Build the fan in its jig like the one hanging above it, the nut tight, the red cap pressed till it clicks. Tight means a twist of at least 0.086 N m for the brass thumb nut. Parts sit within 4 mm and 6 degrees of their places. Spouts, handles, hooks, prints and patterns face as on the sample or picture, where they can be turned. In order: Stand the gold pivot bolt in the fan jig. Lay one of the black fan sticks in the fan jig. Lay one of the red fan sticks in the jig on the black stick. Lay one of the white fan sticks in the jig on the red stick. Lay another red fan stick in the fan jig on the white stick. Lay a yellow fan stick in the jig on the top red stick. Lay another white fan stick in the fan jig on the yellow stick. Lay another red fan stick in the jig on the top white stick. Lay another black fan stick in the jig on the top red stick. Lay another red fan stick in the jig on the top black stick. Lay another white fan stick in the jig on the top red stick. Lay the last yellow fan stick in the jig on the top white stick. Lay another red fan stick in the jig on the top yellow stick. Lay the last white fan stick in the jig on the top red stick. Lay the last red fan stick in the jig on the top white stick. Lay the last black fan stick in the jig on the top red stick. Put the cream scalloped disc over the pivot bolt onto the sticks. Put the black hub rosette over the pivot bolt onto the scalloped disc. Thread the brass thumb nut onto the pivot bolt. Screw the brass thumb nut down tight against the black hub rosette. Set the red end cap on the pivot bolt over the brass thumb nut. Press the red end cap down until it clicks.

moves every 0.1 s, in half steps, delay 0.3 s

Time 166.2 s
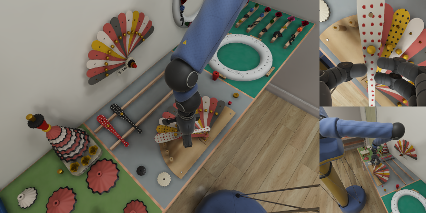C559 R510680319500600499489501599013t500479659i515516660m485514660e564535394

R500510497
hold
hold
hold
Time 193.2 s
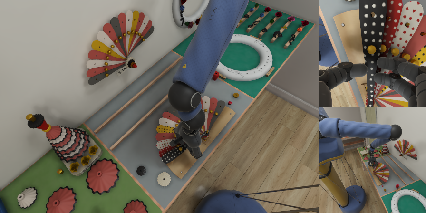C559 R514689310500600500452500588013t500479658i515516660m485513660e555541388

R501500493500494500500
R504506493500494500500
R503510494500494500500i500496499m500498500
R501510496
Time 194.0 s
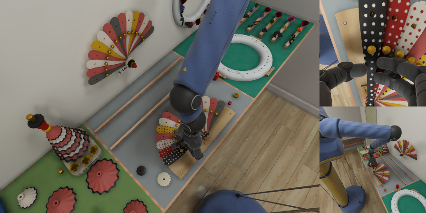C559 R514692309500600500448500586013t500479659i515516660m485513660e555542388

Rt500501500i500498499m500499500
Rt500499500i500499500m500499500
Rt500498500i500502500m500502500
Rt500497500i500503500m500503500
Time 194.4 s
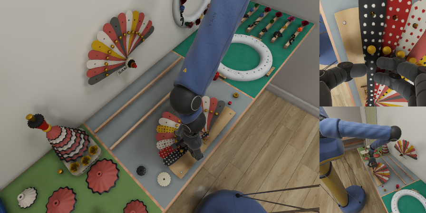C559 R514692309500600500448500586013t500479659i515516660m485513660e555543388

Rt500496500i500505500m500505500
Rt500493500i500509500m500512500
Rt500487501i500516500m500519500
Rt500485506i500518505m500521505
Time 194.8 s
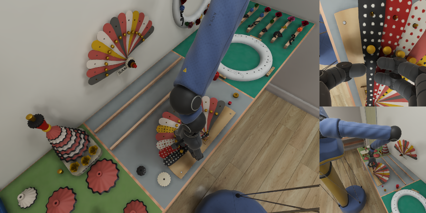C559 R514692309500600500448500586017t500477659i515517660m485514660e555543388

Rt500491504i500515506m500516506
Rt500496502i500512506m500512506
Ri500512506m500506503
Ri500512505m500503501
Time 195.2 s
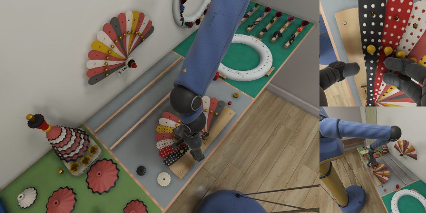C559 R514692309500600500448500586046t500463662i515531661m485531662e555543388

Ri500513505
hold
R501498499i500511505m500499500
R501488499t500499501
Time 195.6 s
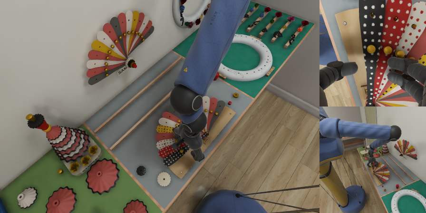C559 R514691309499600500448499586054t500461663i515536664m485540666e555542388

R499464496499504499500
R494434491499510499500i500501500
R490424484500524500500i500494498e491450503
R482436473500544500500i500492497
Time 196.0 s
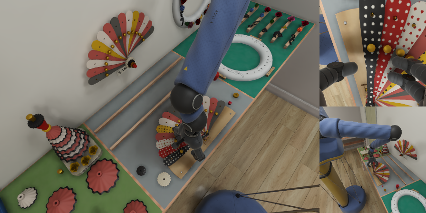C559 R514690309499600500448499586059t500461663i515546668m485539666e555542388

R473460464499560499500
R469482463499566499500
R469496463500568500500i500498499
R469500463501566499500
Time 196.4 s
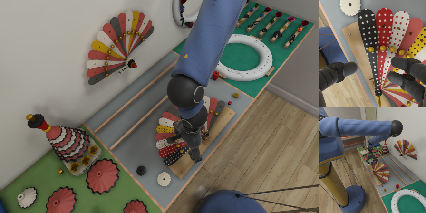C559 R511676306499600500469500595057t500460664i515541666m485539666e553533389

R471498462500566500500i500499500
R471496462500568500500e475522480
R472498463500568500500
R469498463501568501500
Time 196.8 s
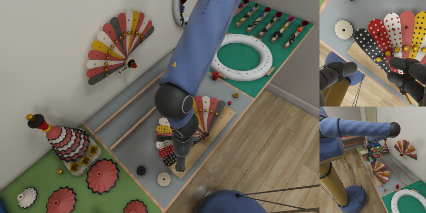C559 R505675299500600500518500598056t500460664i515539665m485539666e547538384

R469500463501568501500
R469500463500566500500
R471498462500566500500
R471498462501568501500
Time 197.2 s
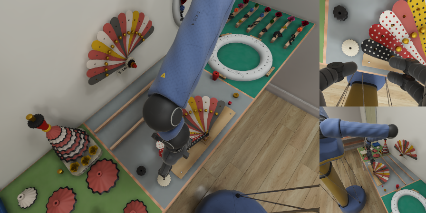C559 R498675291500600500563500578056t500460664i515538665m485539666e541543379

R472502463501568501500e478526474
R469506463499566501500e476518473
R473524467500558500500e475518472
R480554472500546500500e483538472
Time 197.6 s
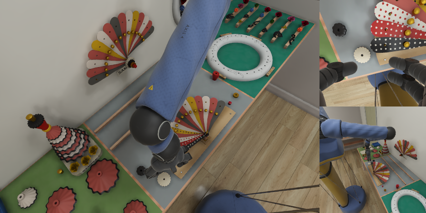C559 R492676284500600500592499539056t500460664i515538666m485539666e536549374

R489574483501530501500
R494578491501514501500
R500566497
R501548499
